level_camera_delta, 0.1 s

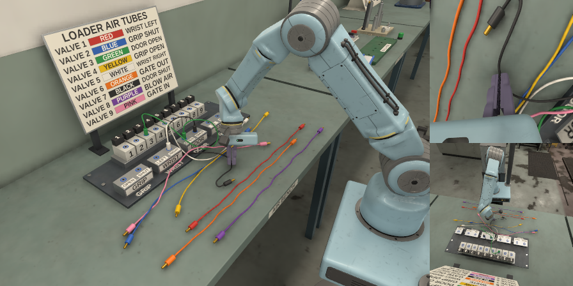R 31 602 774, -2 94 -34, -100 -1 4, 2. Base. Camera 1472, -2 57 82, 100 3 0

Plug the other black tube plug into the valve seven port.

R500500500500500500516 B500500500
